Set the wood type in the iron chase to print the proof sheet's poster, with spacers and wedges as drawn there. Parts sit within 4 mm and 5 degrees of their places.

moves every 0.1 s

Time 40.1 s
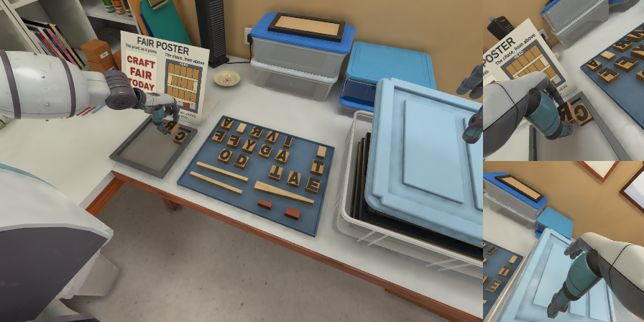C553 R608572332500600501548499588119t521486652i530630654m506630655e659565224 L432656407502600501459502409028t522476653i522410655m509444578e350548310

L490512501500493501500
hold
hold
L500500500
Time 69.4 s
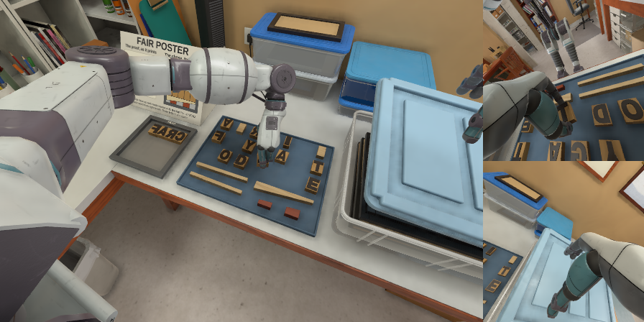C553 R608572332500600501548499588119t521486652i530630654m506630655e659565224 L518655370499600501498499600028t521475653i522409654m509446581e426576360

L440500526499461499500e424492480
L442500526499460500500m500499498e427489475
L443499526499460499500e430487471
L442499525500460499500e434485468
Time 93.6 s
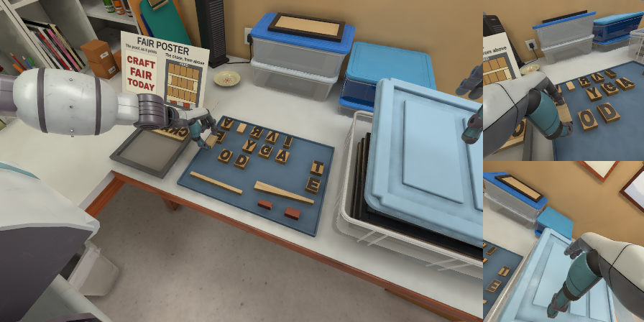C553 R608572332500600501548499588119t521486652i530630654m506630655e659565224 L470655388535594493464507407028t521476653i522410655m508445579e356553318

L438500501499501500500
L438500501
L443501502
L449502502
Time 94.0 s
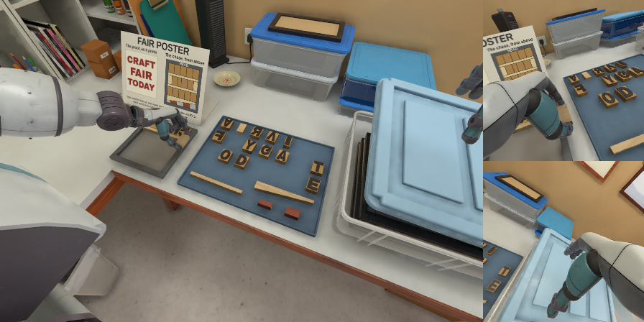C553 R608572332500600501548499588119t521486652i530630654m506630655e659565224 L444655389535594493463507407028t521476653i522410655m508445579e347545304

L462509501
L476517500
L488517500
hold
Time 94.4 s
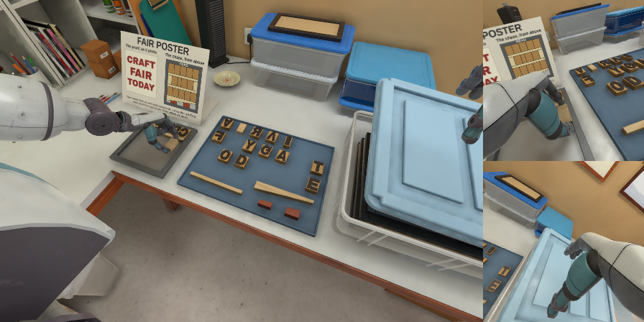C553 R608572332500600501548499588119t521486652i530630654m506630655e659565224 L435660389535594492463506407028t521476653i522410655m508445579e345543302

L499501501
hold
hold
L499504500
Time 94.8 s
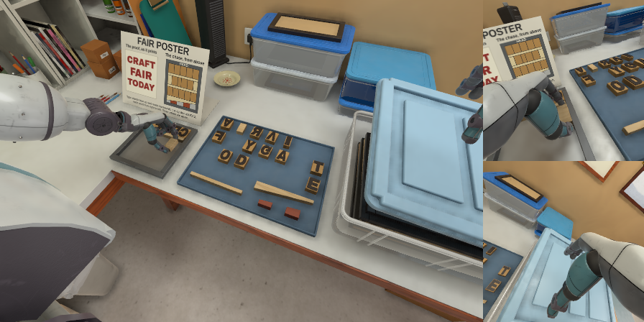C553 R608572332500600501548499588119t521486652i530630654m506630655e659565224 L435660389534594493463506407028t521476653i522410655m508445579e346543302

L499510500
L499514500
L500515500500499500500
L501512500
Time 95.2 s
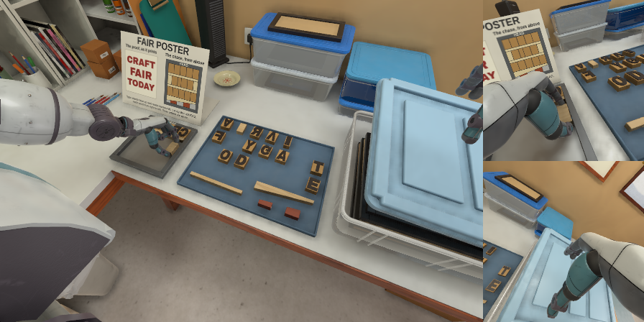C553 R608572332500600501548499588119t521486652i530630654m506630655e659565224 L435666389535594492463506407028t521476653i522410655m508445579e347545304

L502508499
L501505499501500501500
L501503500
L500502500
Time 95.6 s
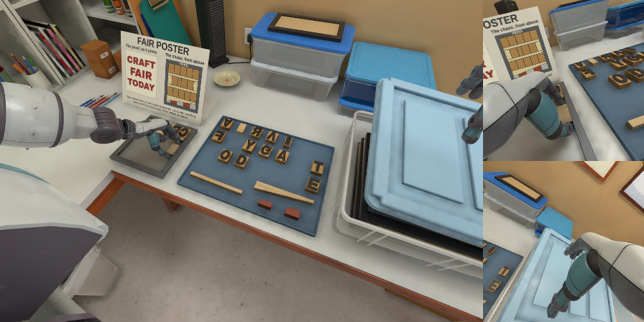C553 R608572332500600501548499588119t521486652i530630654m506630655e659565224 L435668389534594493463507407028t521476653i522410655m508445579e347546305

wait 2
Lt501491499i501509499m500499500
Lt500497500i500502500m500499500
Lt500501500i500499500m500501500
Lm500501500
Lt500501500i500499500
Lt500501500
Lt500503500i499497500
Lt500506500i499493500m500500505
Lt500504500i500495500m500500507
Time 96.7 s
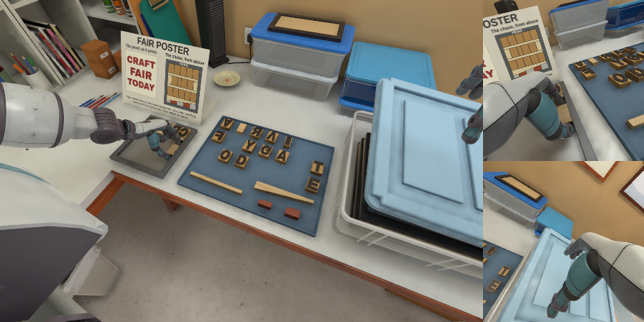C553 R608572332500600501548499588119t521486652i530630654m506630655e659565224 L435668388534594493463506407035t521480653i521405655m508445580e347547305

Lt500501500m500499509
L500497500m500500508
L500488500m500500507
L503477501
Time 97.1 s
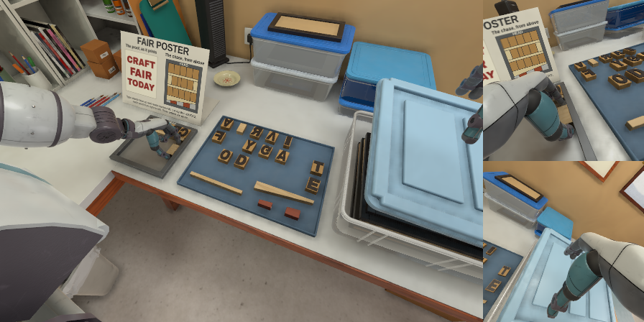C553 R608572332500600501548499588119t521486652i530630654m506630655e659565224 L435666388534594493463507407037t521482653i522402655m508445590e347546304

L511471504500500502500
L524471508501500505500m500500501
L540482515502499509500
L553492521503499511500
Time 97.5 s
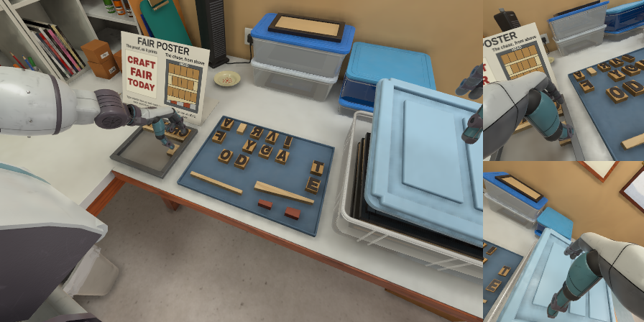C553 R608572332500600501548499588119t521486652i530630654m506630655e659565225 L444656393527596495464505407037t521481653i522402655m508446592e348546306

L559497524504499512500
L559498523504499513500e535521547
L557499522504499513500e541521548
L556499522505499513500e545519548
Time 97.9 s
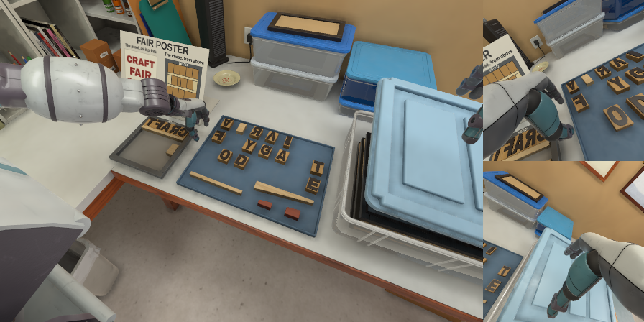C553 R608572332500600501548499588119t521486652i530630654m506630655e659565224 L467655402510599499464503407037t521481653i522402655m508446593e361555324

L542507515504499509500
L522515507502500505500
L508510503501500502500
hold
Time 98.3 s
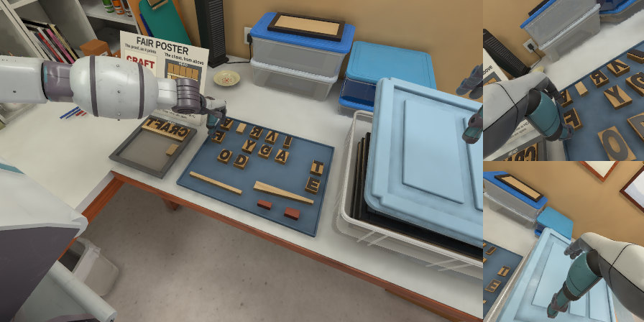C553 R608572332500600501548499588119t521486652i530630654m506630655e659565224 L478658407501600502465503407037t521481653i522402655m508446593e372560335

hold
hold
hold
L501502500
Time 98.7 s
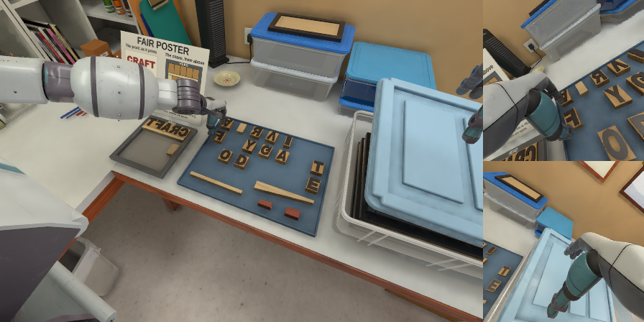C553 R608572332500600501548499588119t521486652i530630654m506630655e659565224 L478658407501600503465503406037t521481653i522402655m508446593e372560335

L501507499
L500513497
L500516497
L500516499
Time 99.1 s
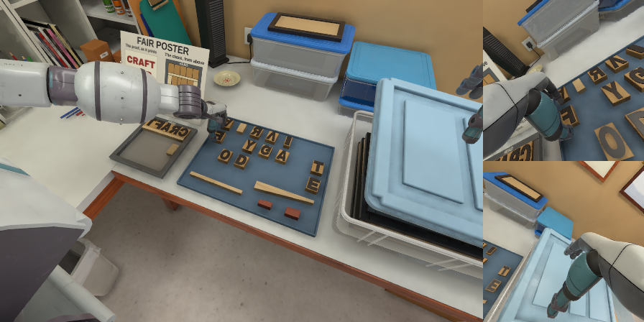C553 R608572332500600501548499588119t521486652i530630654m506630655e659565224 L479663406501600503465503407037t521481653i522402655m508446593e373562335

L500515500
L500513500
L500507500
hold
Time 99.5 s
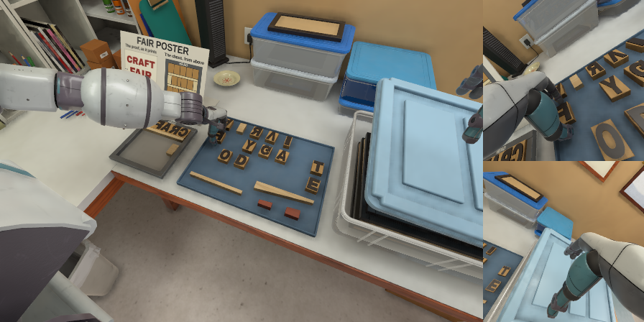C553 R608572332500600501548499588119t521486652i530630654m506630655e659565224 L479668406501600503465503407037t521481653i522402655m508446593e374564336

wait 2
Lt500498500i500502499
Lt500495500i500506499
Li500505500
Lt500496500i500504500
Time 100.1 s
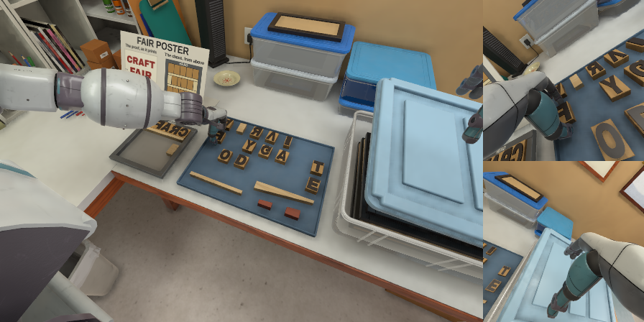C553 R608572332500600501548499588119t521486652i530630654m506630655e659565224 L479668406501600503465503406033t521479653i522406654m508446593e374564336

Lt500496500i500504500
Lt500501500i500505500
Lt500497500
Lt501492499i501508499m500500496
L500498500t501487498i501510498
L500490500t501488498m500500496
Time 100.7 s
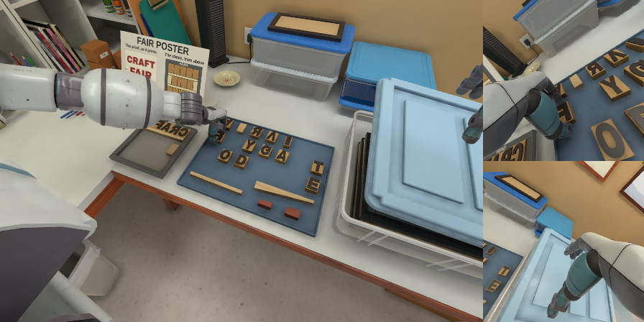C553 R608572332500600501548499588119t521486652i530630654m506630655e659565224 L479668406501600503465503406028t521476653i522410655m509445590e374564336

L499479500t501487498i502512498m500500496
L492472498m500500496
L482471495m500500496
L467480492m500500496
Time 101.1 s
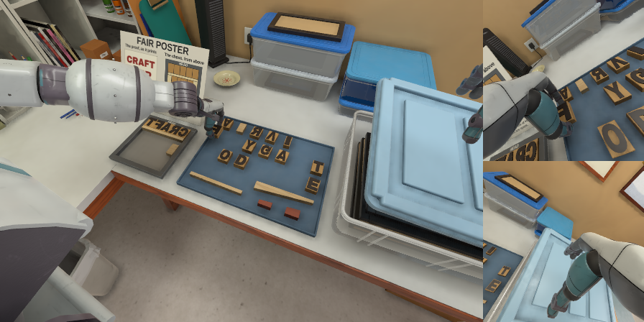C553 R608572332500600501548499588119t521486652i530630654m506630655e659565224 L475657405501600503465503406028t522476653i522410655m509445585e369559332

L453491489500501500500
L445498486m500500496
L445498486
L446498487
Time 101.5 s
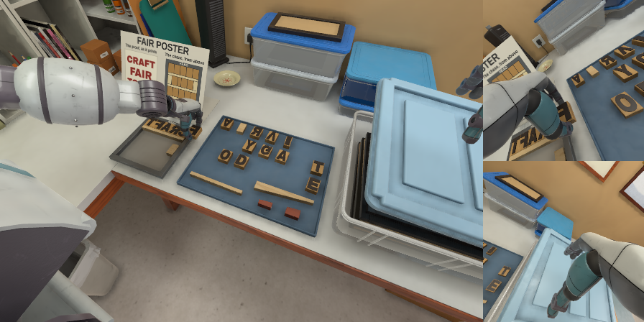C553 R608572332500600501548499588119t521486652i530630654m506630655e659565224 L457655400501600503464504407028t521476653i522410655m509445581e355552317

L446499486i501512498m500499498
L448501487499501501500
Re500501500 L453505488e482487470
L468512492
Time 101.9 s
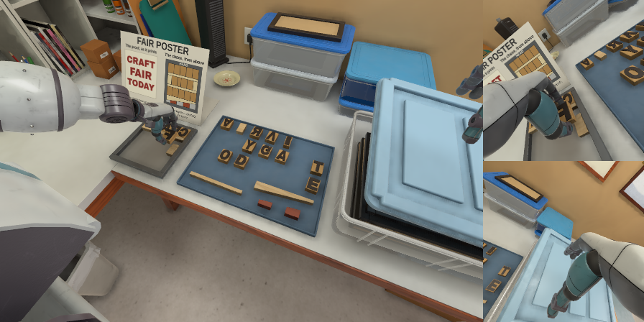C553 R608572332500600501548499588119t521486652i530630654m506630655e659565224 L432655393500600503463503407028t521476653i522410655m509444579e346544303

L483516496
L494513499
hold
hold
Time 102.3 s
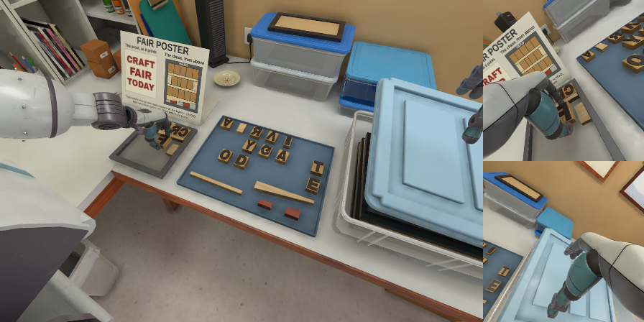C553 R608572332500600501548499588119t521486652i530630654m506630655e659565224 L427660392501600502463503407028t521476653i522410655m509444579e345544301

hold
hold
hold
L500507500
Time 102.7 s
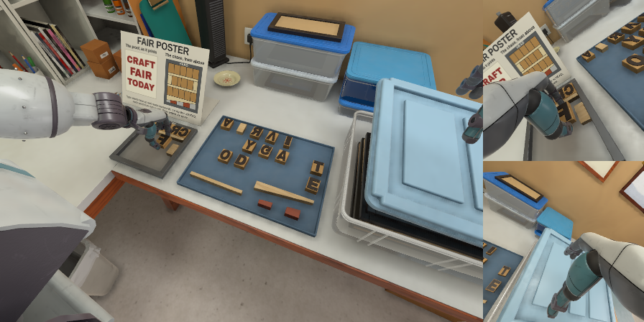C553 R608572332500600501548499588119t521486652i530630654m506630655e659565224 L427660392500600503463503407028t521476653i522410655m509444579e345545302

L500514499
L501517499
L501514500500500499500
L501510499
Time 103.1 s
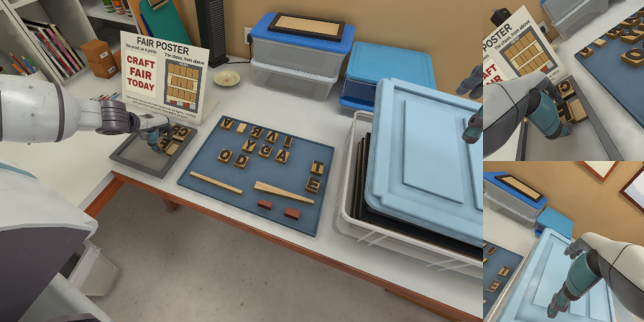C553 R608572332500600501548499588119t521486652i530630654m506630655e659565224 L428666392501600502463502407028t521476653i522410655m509444579e347546304

L502507499
L502504499
L501503500
hold
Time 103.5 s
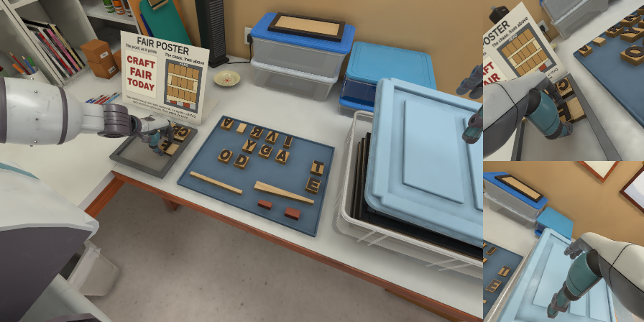C553 R608572332500600501548499588119t521486652i530630654m506630655e659565224 L428668392501600502463503407028t521476653i522410655m509444579e347547306

hold
Lt501491499i501509499
Lt500497500i500503500
Lt500501500i500499500
hold
Lt500501500i500499500
hold
Lt501503500i500497500
Lt501505500i500495500m500501504
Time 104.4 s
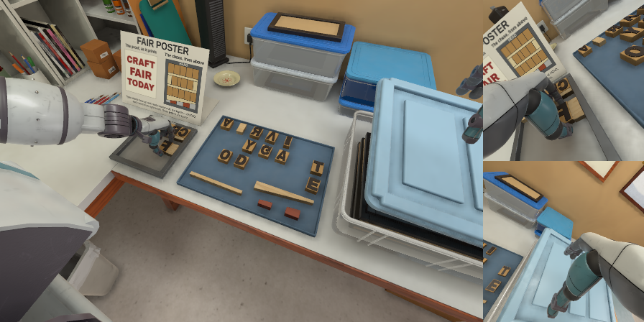C553 R608572332500600501548499588119t521486652i530630654m506630655e659565224 L428668392501600502463503407032t521478653i522408655m509444579e347547306

Lm500500507
Lt500502500m500499508
L500498500m500500508
L500488500t500499500m500501506
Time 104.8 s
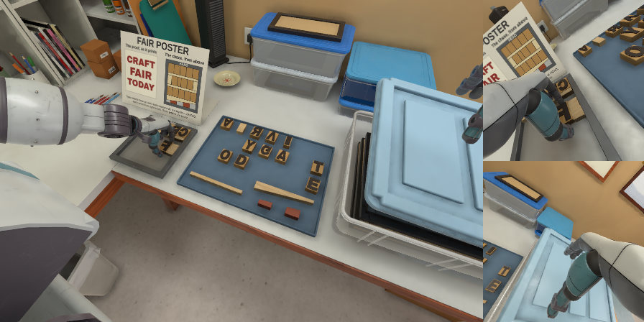C553 R608572332500600501548499588119t521486652i530630654m506630655e659565224 L428668392501600502463503407038t522482653i522404655m509444587e347547306

L502478500m500501505
L510471498m500501503
L522470497m500500502
L539481496
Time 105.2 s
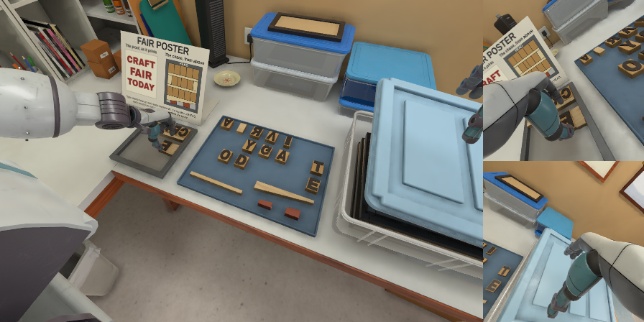C553 R608572332500600501548499588119t521486652i530630654m506630655e659565224 L431659391501600503463503407037t522482653i522403655m509446592e346545303

L554494495500501500500
L560500494
L561500494500501501500
L561499493
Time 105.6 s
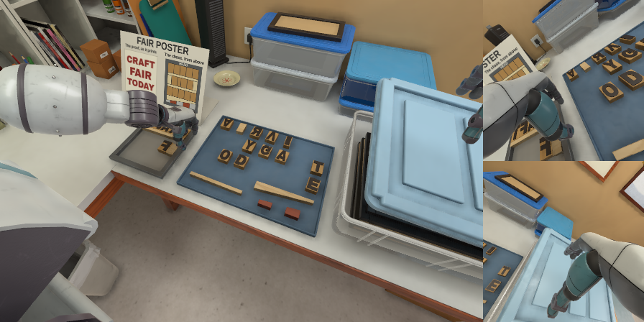C553 R608572332500600501548499588119t521486652i530630654m506630655e659565224 L457655389501600503462503407037t522481653i522403655m509446593e354551315

L560499492500501500500e531516537
L560499493
L560498494500501500500
L560500493500501500500
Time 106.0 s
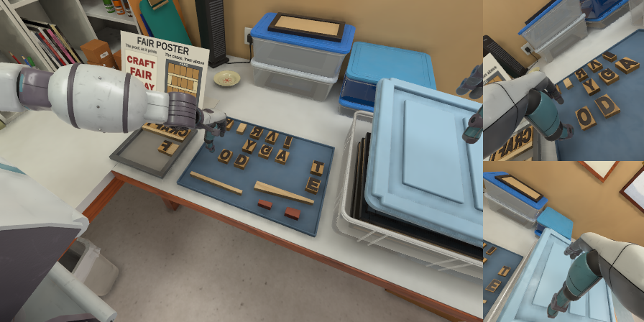C553 R608572332500600501548499588119t521486652i530630654m506630655e659565224 L483655386501600502461503408037t522481653i522403655m509446593e368559331

L560500493e543516534
L560499493500501500500e546515533
L561498493501502500500e548515530
L560500493e550516528
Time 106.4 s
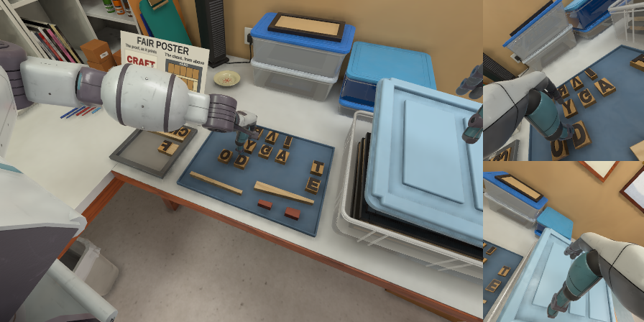C553 R608572332500600501548499588119t521486652i530630654m506630655e659565224 L509655384501600502460503409037t522481653i522403655m509446593e387566346

L560499494e553514526
L559500493500501500500e552514522
L556500494e550513518
L540508494e538511512
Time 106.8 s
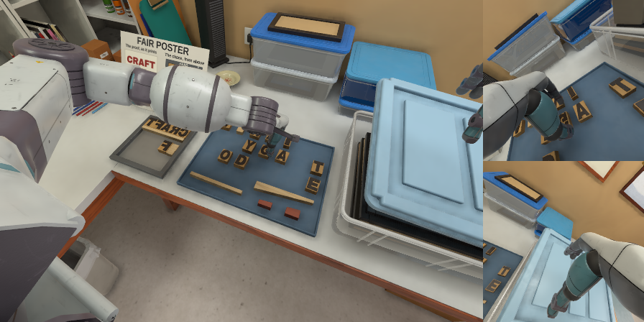C553 R608572332500600501548499588119t521486652i530630654m506630655e659565224 L534655382501600503459503409037t522481653i522403655m509446593e410572356

L524514496
L509509499
hold
L499500500
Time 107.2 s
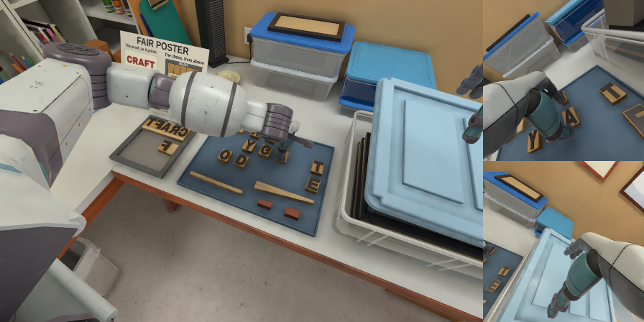C553 R608572332500600501548499588119t521486652i530630654m506630655e659565224 L540658381501600503459503409037t522481653i522403655m509446593e416574357

hold
hold
hold
L500507502
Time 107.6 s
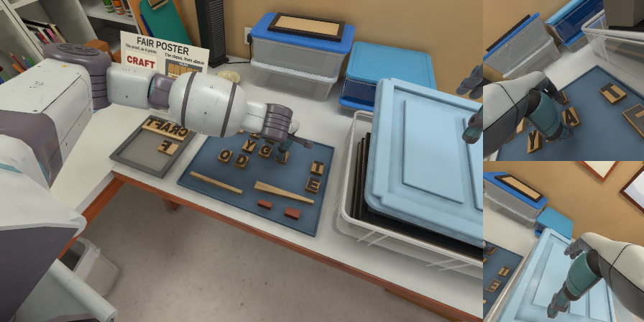C553 R608572332500600501548499588119t521486652i530630654m506630655e659565224 L540658381501600503458503409037t522481653i522403655m509446593e416574357

L500513503500501500500
L500517502
L501516500
L500515500
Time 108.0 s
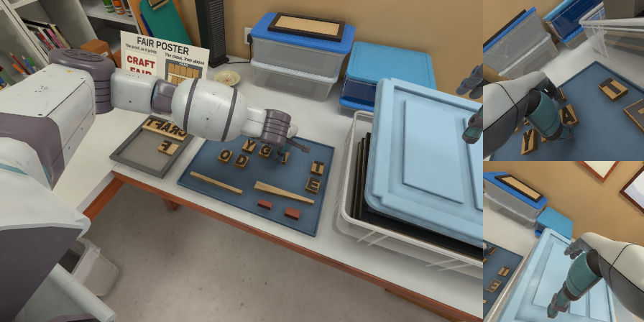C553 R608572332500600501548499588119t521486652i530630654m506630655e659565224 L540665381501600502458503409037t522481653i522403655m509446593e417578357

L500512500
L500507499
hold
L500500501
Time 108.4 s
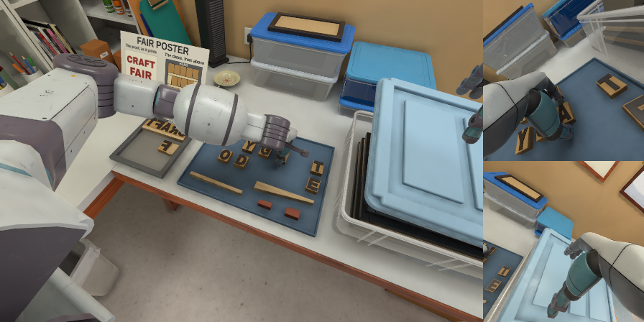C553 R608572332500600501548499588119t521486652i530630654m506630655e659565224 L540668381501600503458503409037t522481653i522403655m509446593e418580356

hold
Lt500498500i500502500
Lt500495500i500505500
hold
Lt499495500i500505500
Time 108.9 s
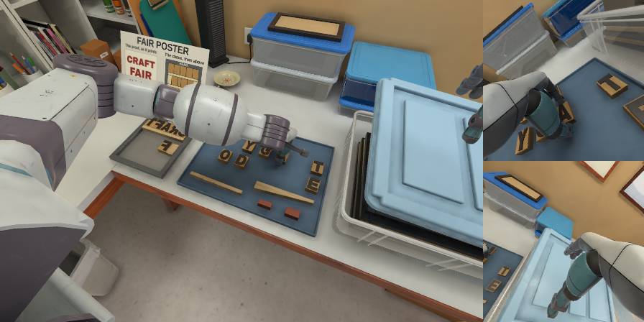C553 R608572332500600501548499588119t521486652i530630654m506630655e659565224 L540668382501600503458503409031t522478653i522407655m509446593e418580356

Lt499496500i500505500
Lt500501500i500502500
Lt501496499i501505499m500500499
Lt501491498i501509498m500501496
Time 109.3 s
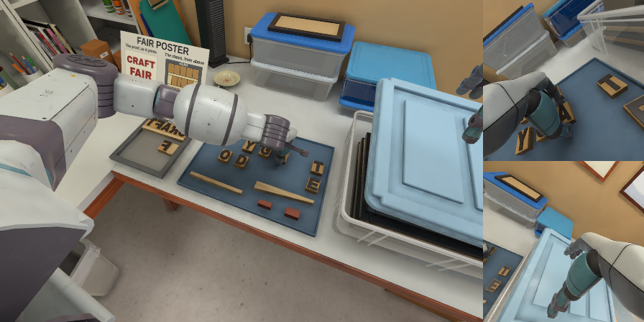C553 R608572332500600501548499588119t521486652i530630654m506630655e659565224 L540668382501600503458503409030t521478653i522409655m509446592e418580356

L500498500t501488498i501511498
L500489500m500500496e499492502
L498478500t501488498i502512498m500500496e496486503
L489471501m500500496e486483500
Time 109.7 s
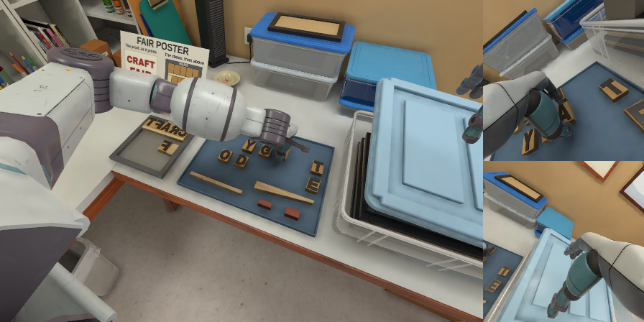C553 R608572332500600501548499588119t521486652i530630654m506630655e659565224 L540662381501600503458503409028t522476653i522410654m509446587e417576357

L477472503m500500496e474482496
L460481506499499500500i501512498m500500496e460483490
L446493507e451485483
L440500508m500500496e447486478
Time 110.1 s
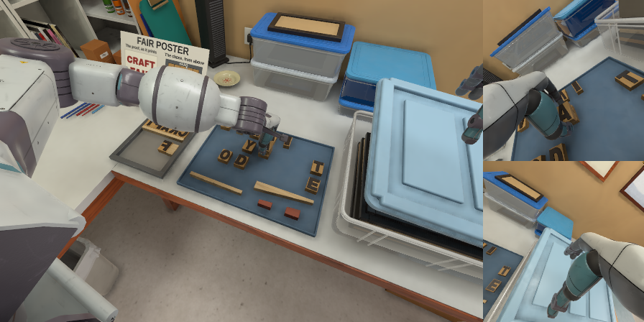C553 R608572332500600501548499588119t521486652i530630654m506630655e659565224 L521655384501600503458503409027t522476653i522410654m509446582e401570352

L441499508e449484476
L441500507500499500500e451484474
L441499508m500498498
L441499508
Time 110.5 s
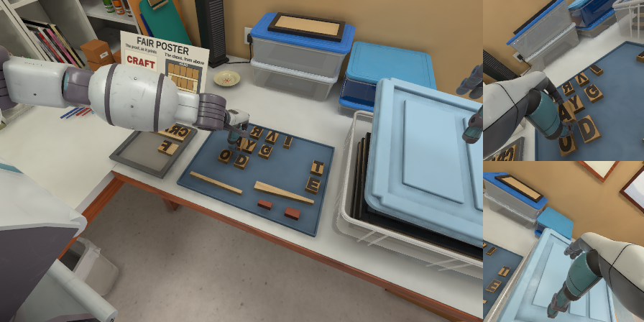C553 R608572332500600501548499588119t521486652i530630654m506630655e659565224 L496655387501600503459503409028t522476653i522410654m509445579e379563341

L440500508499499500500
L440500508
L441499508500499500500
L442499509
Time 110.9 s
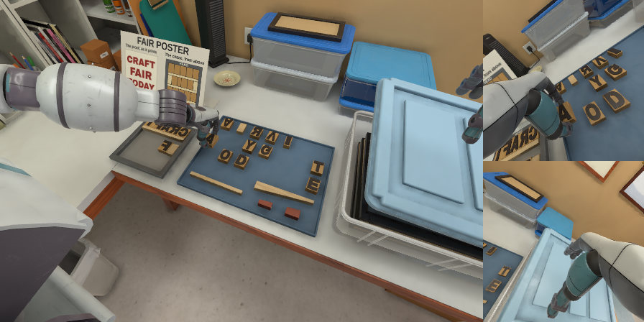C553 R608572332500600501548499588119t521486652i530630654m506630655e659565224 L470655390501600503460503408029t522476653i522410654m509444578e362556326

L441499508
L441500508500499500500
L441499508
L441500508499499500500
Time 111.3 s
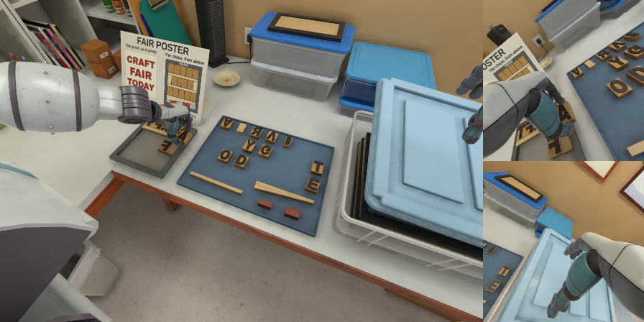C553 R608572332500600501548499588119t521486652i530630654m506630655e659565224 L445655393501600503461503408029t522476653i522410654m509444578e351549311

L441500508
L443502508500499500500e483488472
L447504507e488492477
L463511505e493497487
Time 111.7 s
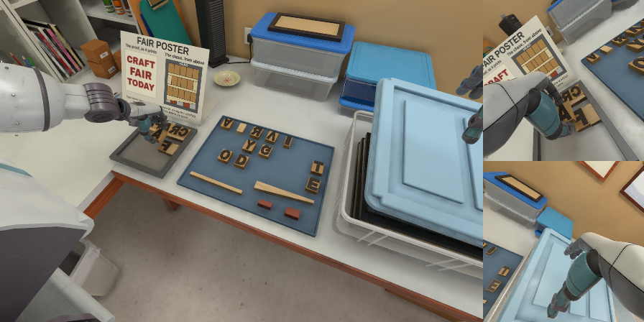C553 R608572332500600501548499588119t521486652i530630654m506630655e659565224 L421656396502600503462503408029t522476653i522410654m509444578e344543299

L480517502e499500498
L493514501
hold
hold
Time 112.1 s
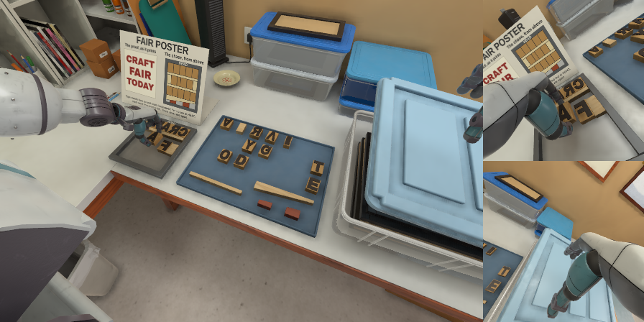C553 R608571331500600501548499588119t521486652i530630654m506630655e659565224 L418660395502600503462503408029t522476653i522410654m509444578e344543298

hold
hold
hold
L500506500
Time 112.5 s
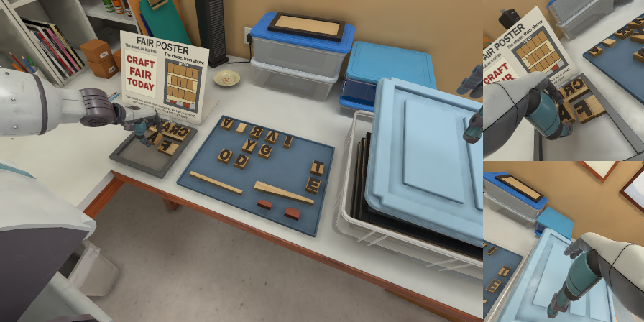C553 R608571331500600501548499588119t521486652i530630654m506630655e659565224 L418660396501600503462503408029t522476653i522410654m509444578e344543299

L500512499
L501515499
L501514499
L501511500
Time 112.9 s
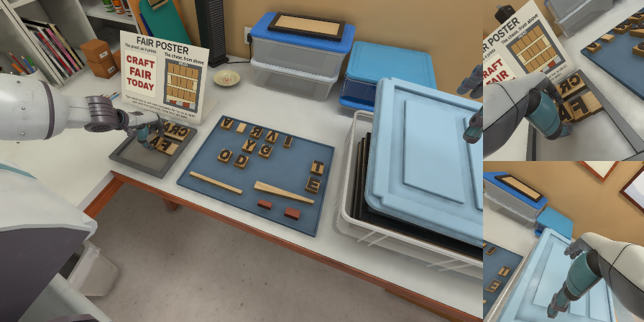C553 R608572331500600501548499588119t521486652i530630654m506630655e659565224 L418666395501600503462503408029t522476653i522410654m509444578e345544301

L502507499
L502504499
L501503500
hold
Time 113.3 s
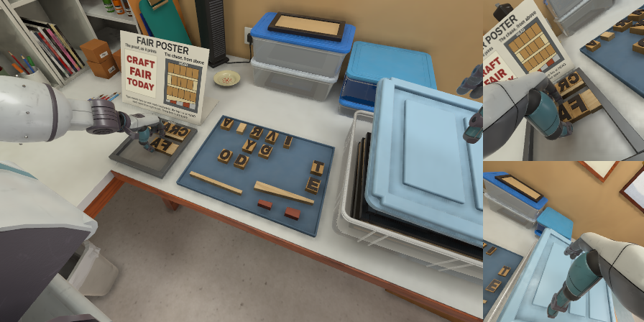C553 R608571331500600501548499588119t521486652i530630654m506630655e659565224 L419668395501600503462503407028t522476653i522410654m509444578e346545302

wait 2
Lt501494499i501506499
Lt501500500i500501500
Lt500501500i500499500
hold
Lt500501500i500499500
Li500499500
Lt500504500i500496500
hold
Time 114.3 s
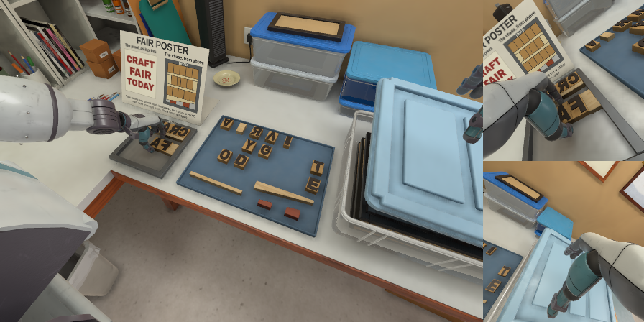C553 R608572331500600501548499588119t521486652i530630654m506630655e659565224 L419668395501600503462503408033t521479653i522407655m509444578e346545303

Lm500501502
Lt500501500i500498500m500501507
L500494500
L500482499m500500507
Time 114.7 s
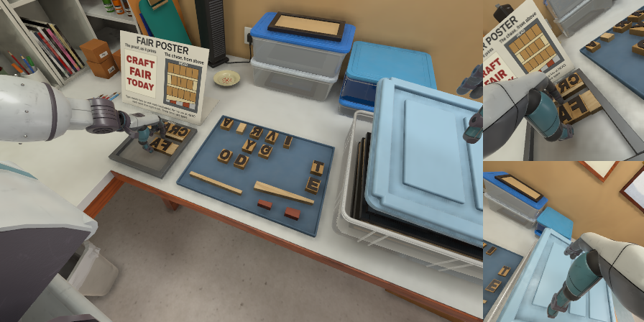C553 R608572331500600501548499588119t521486652i530630654m506630655e659565224 L419667395501600503462503408037t521482653i522404655m509445584e346545302

L506473500m500500507
L518470500m500500507
L535476501
L550488502
